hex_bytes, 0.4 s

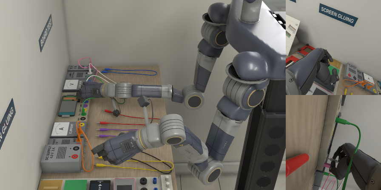R -261 948 1464, -41 40 82, -91 -11 -40, 0, tips 17 36 106, 18 57 108, 7 45 63, -10 43 56, -22 42 51. L -114 756 870, -52 59 62, 76 0 65, 14, tips 17 -27 106, 17 -68 108, 6 -44 74, -10 -40 66, -21 -39 60. Base. Camera 999, 0 55 84, 100 -1 0

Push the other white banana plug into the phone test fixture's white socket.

8028078068038047F2FFF7FC81D7E78037F17E7800800800800800800800800800800800800800800800D9A800800800800800800800800800800800800800800800800800800
